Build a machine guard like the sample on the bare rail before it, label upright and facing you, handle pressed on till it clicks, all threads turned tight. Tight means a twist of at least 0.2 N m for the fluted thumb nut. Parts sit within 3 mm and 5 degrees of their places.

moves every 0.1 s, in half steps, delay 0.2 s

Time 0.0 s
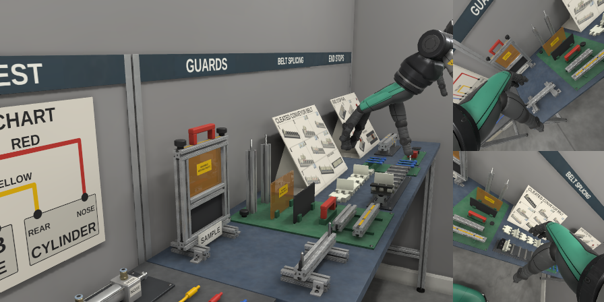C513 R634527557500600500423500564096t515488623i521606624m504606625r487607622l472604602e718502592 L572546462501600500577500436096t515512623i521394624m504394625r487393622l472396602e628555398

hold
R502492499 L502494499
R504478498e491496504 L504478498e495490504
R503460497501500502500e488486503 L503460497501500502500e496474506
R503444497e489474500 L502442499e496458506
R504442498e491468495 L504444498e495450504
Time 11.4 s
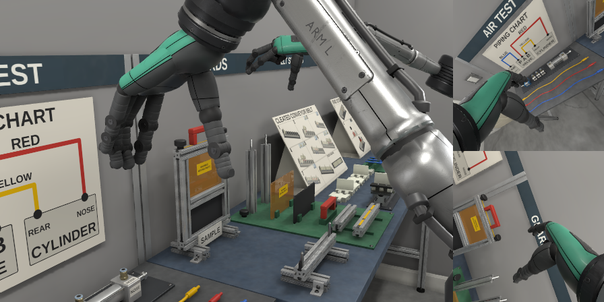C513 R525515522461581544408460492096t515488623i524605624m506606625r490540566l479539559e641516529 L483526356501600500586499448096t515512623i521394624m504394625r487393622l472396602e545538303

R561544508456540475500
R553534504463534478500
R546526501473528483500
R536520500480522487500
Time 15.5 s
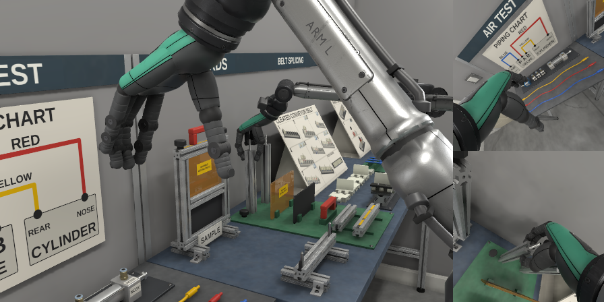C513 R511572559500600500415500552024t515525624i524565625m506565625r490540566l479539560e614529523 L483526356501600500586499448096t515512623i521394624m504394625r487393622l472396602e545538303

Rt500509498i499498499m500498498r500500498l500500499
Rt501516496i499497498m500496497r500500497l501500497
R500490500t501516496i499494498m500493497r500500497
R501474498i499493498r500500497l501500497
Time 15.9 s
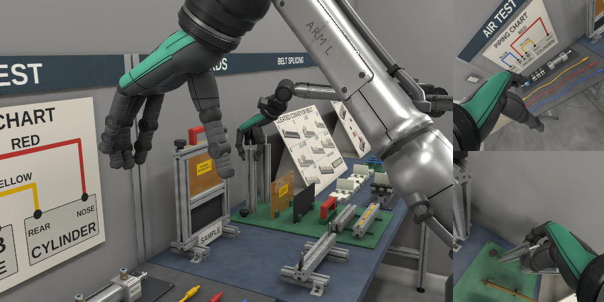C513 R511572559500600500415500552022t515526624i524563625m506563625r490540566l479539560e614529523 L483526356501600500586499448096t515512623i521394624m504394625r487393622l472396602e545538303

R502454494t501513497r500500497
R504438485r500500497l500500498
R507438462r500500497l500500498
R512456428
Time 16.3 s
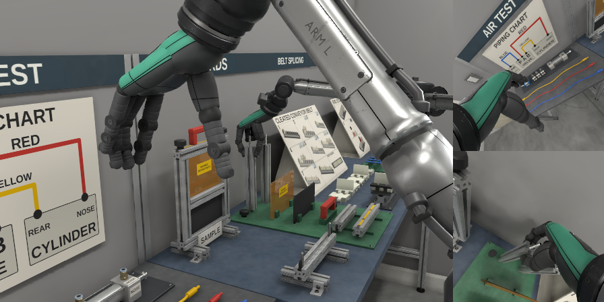C513 R512568559500600500415500552020t515527624i524562625m506563625r490540562l479539556e614528523 L483526357501600500586499448096t515512623i521394624m504394625r487393622l472396602e545538303

R518476401t502514496r500501497l500501498e537486514
R522484389
R523482388
R522482387r500501498l500501498
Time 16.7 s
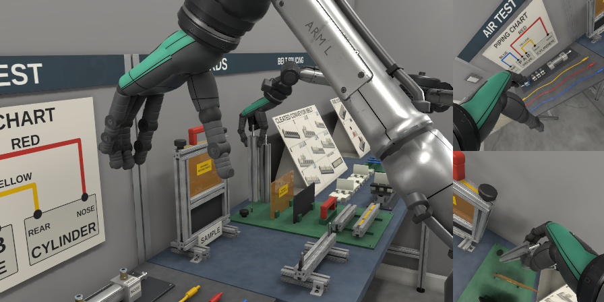C513 R514559546499600500415499552020t515527624i524562625m506563625r490540559l479540554e618525525 L483526356501600500586499448096t515512623i521394624m504394625r487393622l472396602e545538303

R519482387498498499500
R520484388
R520482388r499502499l500501500e493488497
R520482388e485482493
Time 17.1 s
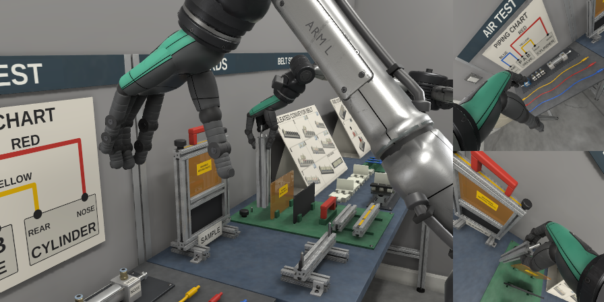C513 R518556524499600500415499552020t515527624i524562625m506563625r490542556l478541551e622523526 L483526356501600500586499448096t515512623i521394624m504394625r487393622l472396602e545538303

R519482387e479482491
R520484385e472484487
R522484387e467482484
R520482388
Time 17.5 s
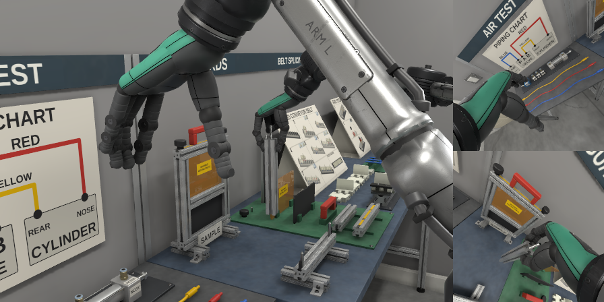C513 R522553502499600500414500552020t515527624i524562625m506563625r490543556l478542551e620520525 L483526356501600500586499448096t515512623i521394624m504394625r487393622l472396602e545538303

R520482388
R520486388
R519484390
R519484393500498500500
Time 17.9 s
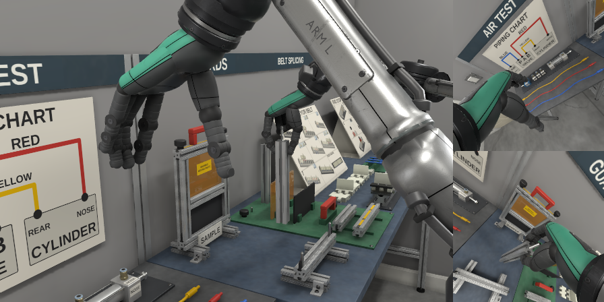C513 R526550479500600500414500552020t515527624i524562625m506563625r490543556l478542551e612517521 L483526356501600500586499448096t515512623i521394624m504394625r487393622l472396602e546538303

R519486400e448476459
R518492414e458478463
R512504440
R507518469
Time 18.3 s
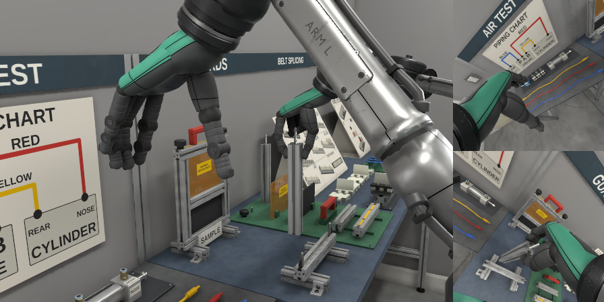C513 R530547458500600500414500551020t515527624i524562625m506563625r490543556l478542551e602513514 L483526356501600500586499448096t515512623i521394624m504394625r487393622l472396602e546538303

R502524491
hold
hold
hold
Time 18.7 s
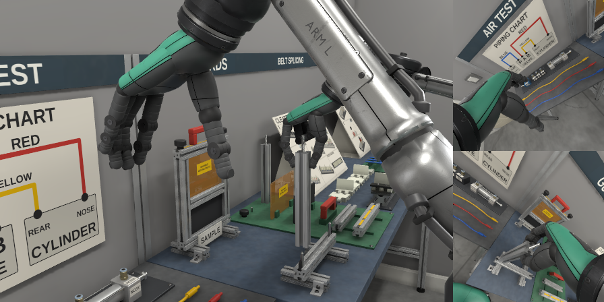C513 R532550450500600500414500551020t515528624i524562625m506563625r490543556l478542551e597513510 L483526356501600500586499448096t515512623i521394624m504394625r487393622l472396602e545538303

hold
R500500500500502500500
R501502498499506502500
R501504498499508502500
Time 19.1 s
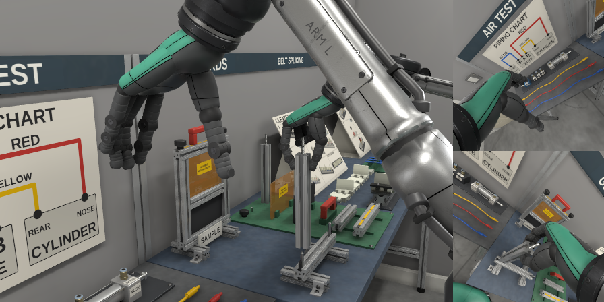C513 R532551450500600500414500551020t515528624i524562625m506563625r490543556l478542551e597513510 L483526356501600500586499448096t515512623i521394624m504394625r487393622l472396602e545538303

R503504497499508502500
R503504497499508502500t503514496
R503504497500506503500
R501508498502504501500
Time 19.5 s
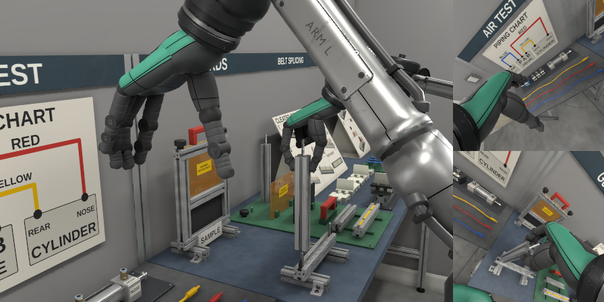C513 R532551450499600499416500555020t515528624i524562625m506563625r490543556l478542551e597514509 L483526356501600500586499448096t515512623i521394624m504394625r487393622l472396602e545538303

R501514498500502500500
R500518500
R502518501
R502526501
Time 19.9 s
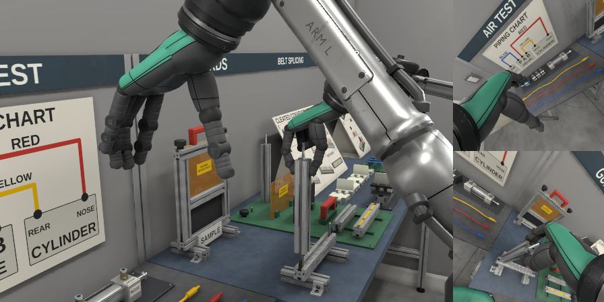C513 R532553449498600499418499557020t516528624i524562625m506563625r490543556l478542551e596514509 L483526356501600500586499448096t515512623i521394624m504394625r487393622l472396602e545538303

R502534501t499512497
R500528500
R500522500
R501516498
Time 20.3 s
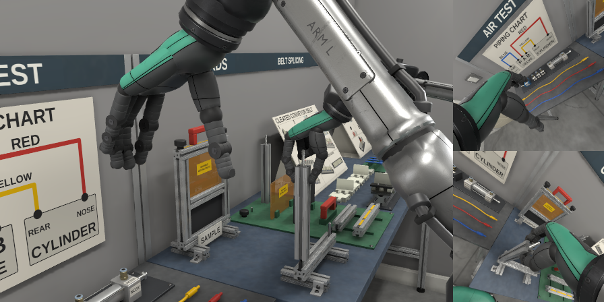C513 R532558449498600499418499558018t518529624i523562625m506562625r490543556l478542551e596517509 L483526356501600500586499448096t515512623i521394624m504394625r487393622l472396602e545538303

hold
R500500500
hold
hold
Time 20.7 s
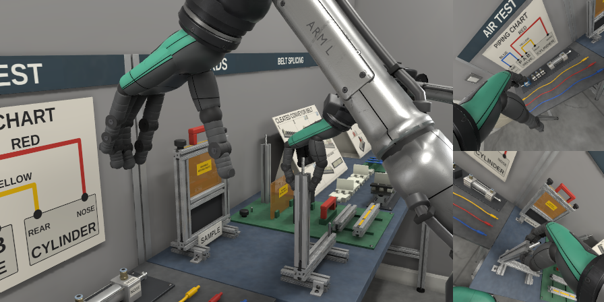C513 R532561449498600499418499558018t517529624i523562625m506562625r490543556l478542551e596518510 L483526356501600500586499448096t515512623i521394624m504394625r487393622l472396602e545538303

Rt499506498i500497499m500497499
R500496500t500501500i500499500m500499500
Rt500499500i500501500m500501500
Rt500499500i500502500m500502500
Rt500498500i500503500m500503500
Rt500498500i500503500m500503500
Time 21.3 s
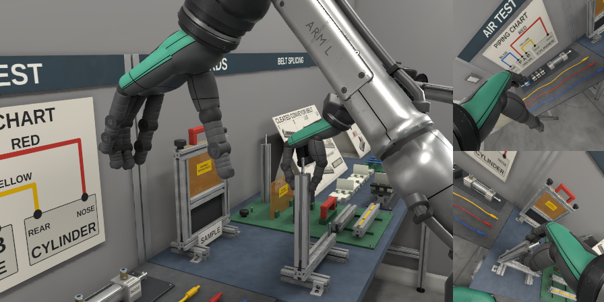C513 R532561449498600499418499558021t518527624i524563625m506563625r490543556l478542551e596518510 L483526356501600500586499448096t515512623i521394624m504394625r487393622l472396602e545538303

Rt500497500i500503500m500503500
hold
Rt499499500i500503500m500503500r500498504l501498502
R500490500t498496500i500507500m500506500r500499503l500499503
R500474500t498490500i500512500m500511500r500498507l501498505e503482500
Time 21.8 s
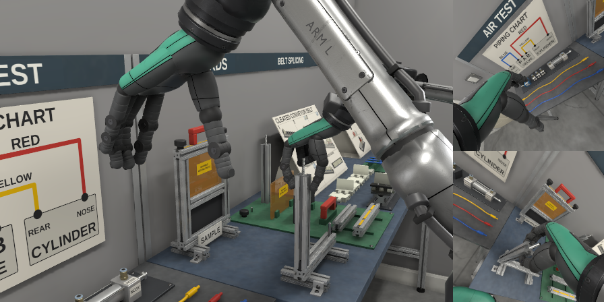C513 R532561449498600499418499557028t517524624i524567625m506567625r490543556l478542551e596518510 L483526356501600500586499448096t515512623i521394624m504394625r487393622l472396602e545538303

R500452500i500510500m500510500r500500504
R501432498r500500504l500500502
R500422513i500502500r500500502l500500502
R500428538r500500502
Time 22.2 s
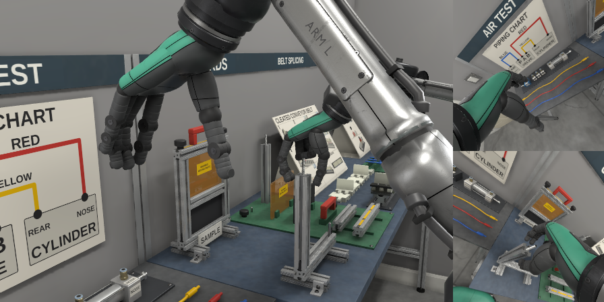C513 R532556449498600499418499557047t515516624i524578625m506578625r490541562l478540556e596515509 L483526356501600500586499448096t515512623i521394624m504394625r487393622l472396602e545538303

R497450572r500500502
R496478602501498498500l501500501
R493498617r500499501e568514552
R494506623500498500500l500500501e575518550
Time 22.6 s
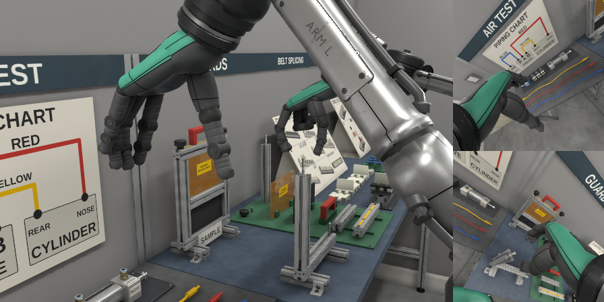C513 R532543456498600499418499557051t515514624i524579625m506580625r490541565l478540558e600511512 L483526356501600500586499448096t515512623i521394624m504394625r487393622l472396602e545538303

R493508620500498500500r500499501e569522542
R495508619500498500500e565520534
R493508617
R493502620502498501500
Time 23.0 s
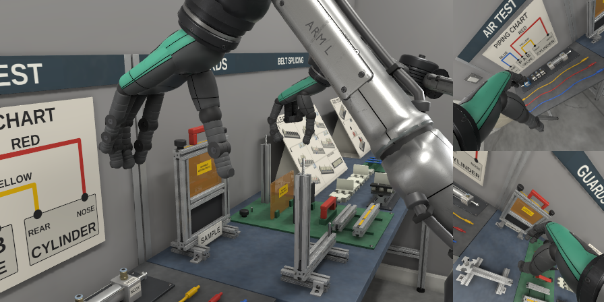C513 R530543480498600499417499556051t515513624i524579625m506580625r490540566l478540559e614514521 L483526356501600500586499448096t515512623i521394624m504394625r487393622l472396602e545538303

R495508619
R493506620500498500500
R493506620500498500500
R493508620
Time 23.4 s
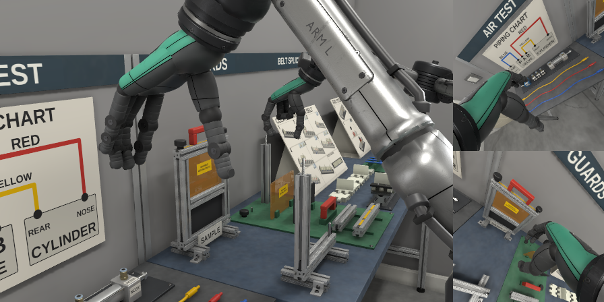C513 R529544504499600499416499555051t515513624i524579625m506580625r490540566l478540559e625518526 L483526356501600500586499448096t515512623i521394624m504394625r487393622l472396602e545538303

R495508619503498500500e519506505
R493506617e509500502
R493504617502498501500
R493504617500498500500
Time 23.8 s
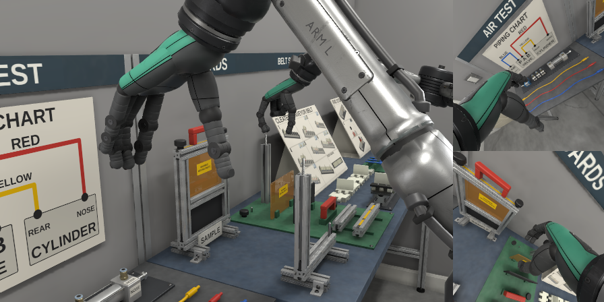C513 R527546528499600499416500554051t515513624i524579625m506580625r490540566l478540559e630521528 L483526356501600500586499448096t515512623i521394624m504394625r487393622l472396602e545538303

R495506619
R493506617500498500500
R492508616502498501500
R490506615502498501500
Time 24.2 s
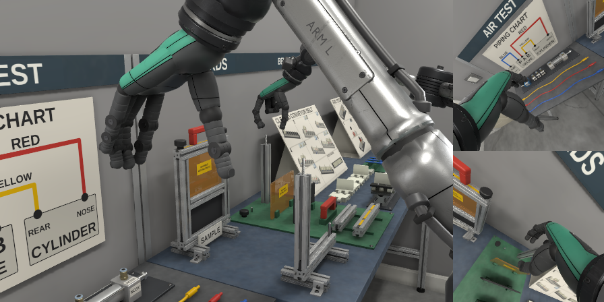C513 R526547552500600499415500553051t515513624i524579625m506580625r490540566l478540559e628521527 L483526356501600500586499448096t515512623i521394624m504394625r487393622l472396602e545538303

R491512601
R494524575
R497536546
R497538520
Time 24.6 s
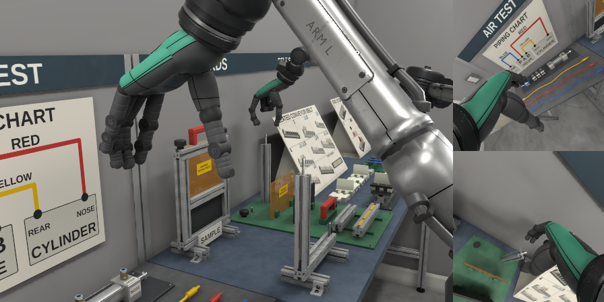C513 R525549574500600499414500551051t515513624i524579625m506580625r490540566l478540559e617521524 L483526356501600500586499448096t515512623i521394624m504394625r487393622l472396602e545538303

R499530504
hold
R501504498500498500500
hold
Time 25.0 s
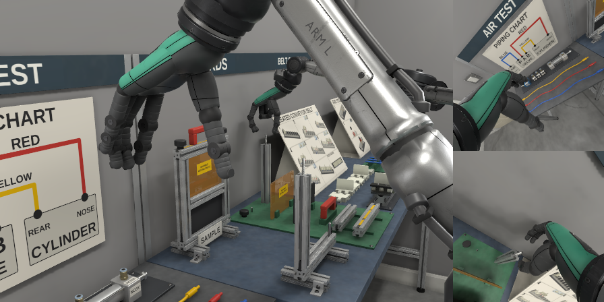C513 R524556580500600500414500551051t515513624i524579625m506580625r490540566l478540559e614523522 L483526356501600500586499448096t515512623i521394624m504394625r487393622l472396602e545538303

R498500499
hold
hold
R502510501500502500500t500503500i500498500m500498500
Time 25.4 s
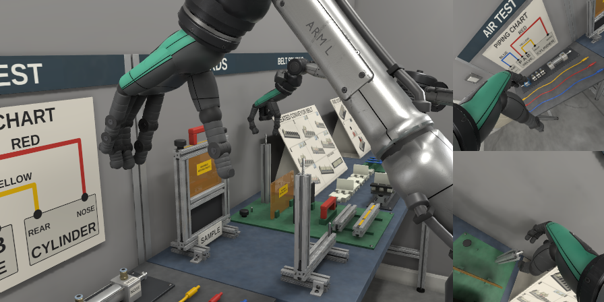C513 R524557580500600500414500551051t515513624i524579625m506580625r490540566l478540559e614524522 L483526356501600500586499448096t515512623i521394624m504394625r487393622l472396602e545538303

R502524501t500505500i500495500m500495500
R502540501
R500544500t500504500i500496500m500495500e508512506
R500546500t500504500i500496500m500496500
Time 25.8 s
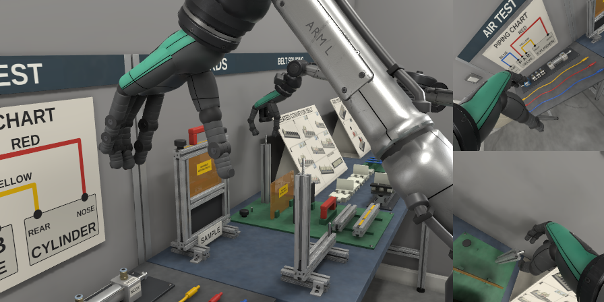C513 R524559580500600500414500551047t515516624i524577625m506578625r490540566l478540559e614525523 L483526356501600500586499448096t515512623i521394624m504394625r487393622l472396602e545538303

R500544500i500496500m500496500
R500540500t500503500i500496500m500496500
R502532501t500503500i500496500m500496500
R500518500t500503500i500496500m500496500
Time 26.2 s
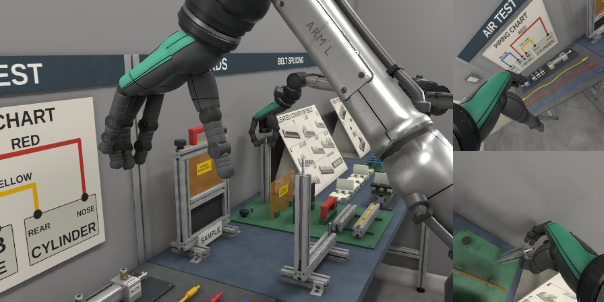C513 R524568580500600500414500551036t515521624i524572625m506572625r490540566l478540559e616528523 L483526356501600500586499448096t515512623i521394624m504394625r487393622l472396602e545538303

Rt500504500i500496500m500496500
Ri500496500m500496500
Rt500504500i500496500m500496500
Rt500504500i500496500m500496500
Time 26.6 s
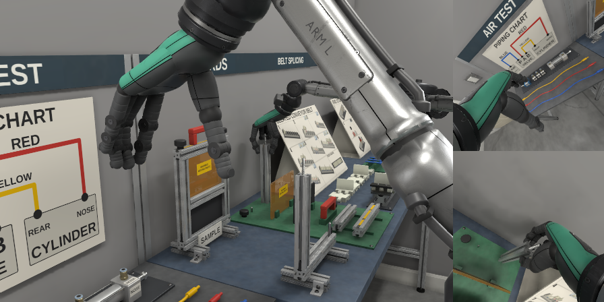C513 R524572581500600500414500551028t515524624i524567625m506567625r490540566l478540559e616530524 L483526356501600500586499448096t515512623i521394624m504394625r487393622l472396602e545538303

Rt500499500i500496500m500495500
Rt500503500i500499500m500499500
R500490500t500510498i499498499m500498499r500500498l501500499
R500476500t501516496i499497499m500496498r500500497l501500497
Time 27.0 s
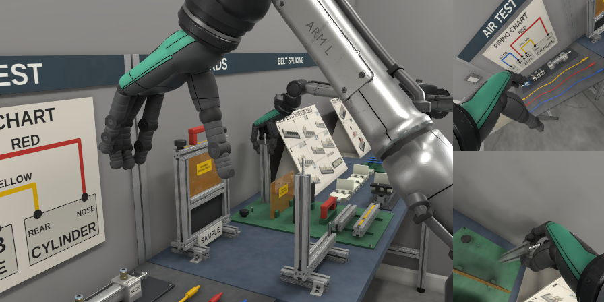C513 R524572581500600500414500551023t515525625i524563625m506563626r490540566l478540559e616530524 L483526356501600500586499448096t515512623i521394624m504394625r487393622l472396602e545538303

R500452500t501515496i499495498m500494497r500500497
R501432498t501515497i499492498m499491497r500500497l501500498
R503412493t501514497r500500497l501501498
R505398484r500500497l501501498
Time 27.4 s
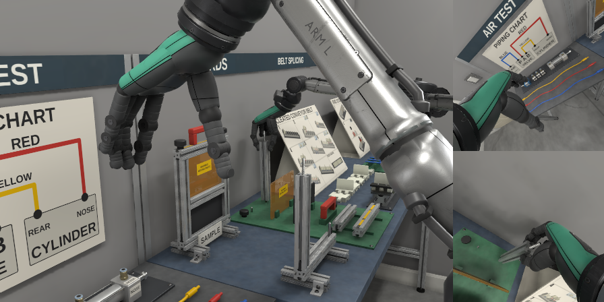C513 R524568581500600500414500551021t515528624i523564625m507564626r490540564l479540557e615528523 L483526357501600500586499448096t515512623i521394624m504394625r487393622l472396602e545538303

R510400465t501515496r500500497l500500498
R520416439r500501497l500500498e547468518
R529442416e571482523
R537468399r500501498l500501498
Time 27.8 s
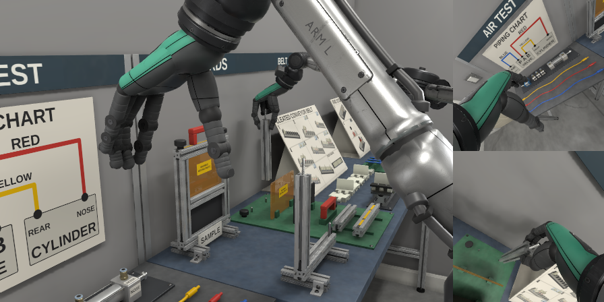C513 R525550577500600500414500551020t515527625i523563625m506563626r490540560l479540554e616521523 L483526356501600500586499448096t515512623i521394624m504394625r487393622l472396602e545538303

R538486392
R538496389
R536498388r500501499l500501499
R536498388
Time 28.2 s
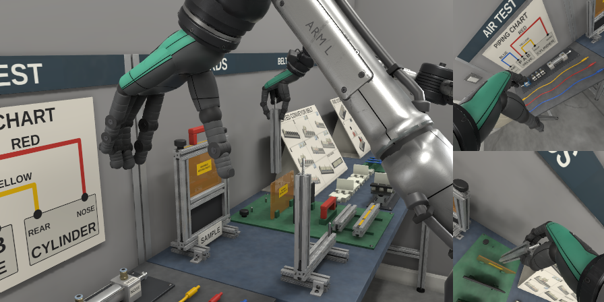C513 R531542559499600501414499551020t515527625i523563625m506563626r490541558l478541552e631520528 L483526356501600500586499448096t515512623i521394624m504394625r487393622l472396602e545538303

R536496388
R536496388r499501499
R536498388
R536498388e516488500
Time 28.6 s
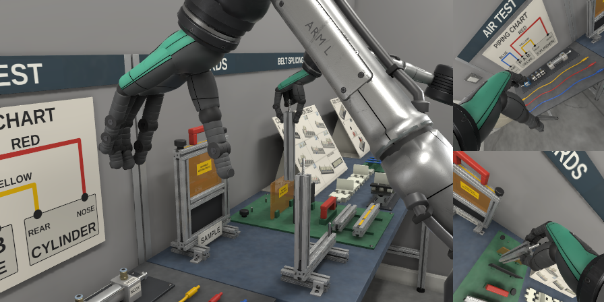C513 R538541537499600501414499551020t515527625i523562625m506563626r490542557l478542551e640521529 L483526356501600500586499448096t515512623i521394624m504394625r487393622l472396602e545538303

R536498388
R536496388
R535500389
R533498391
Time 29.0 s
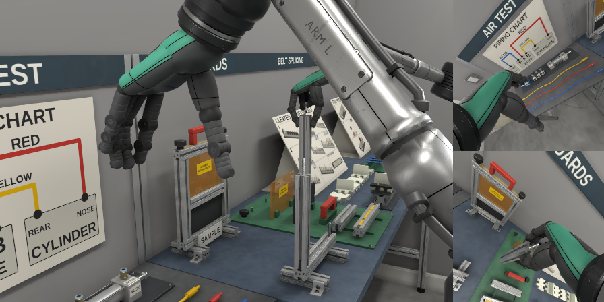C513 R546541515499600500414499551020t515527625i523562625m506563626r490542556l478542551e644519529 L483526356501600500586499448096t515512623i521394624m504394625r487393622l472396602e545537303

R529510406
R522532431
R513546459
R507546482
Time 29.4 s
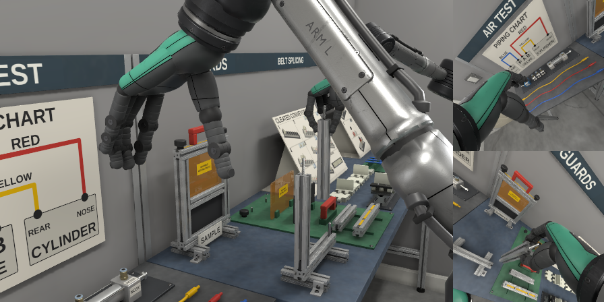C513 R552541494499600500414499551020t515527625i523562625m506563626r490542556l478542551e641518529 L483526356501600500586499448096t515512623i521394624m504394625r487393622l472396602e546538303

R502532494
hold
hold
hold
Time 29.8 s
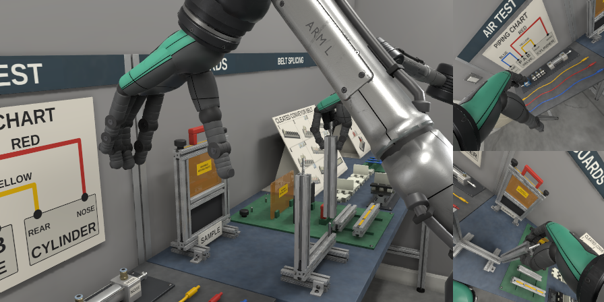C513 R554550489500600500414500551020t515527625i523562625m506563626r490542556l478542551e641520529 L483526356501600500586499448096t515512623i521394624m504394625r487393622l472396602e546538303

hold
hold
R503504500500502500500
R505510497500504503500
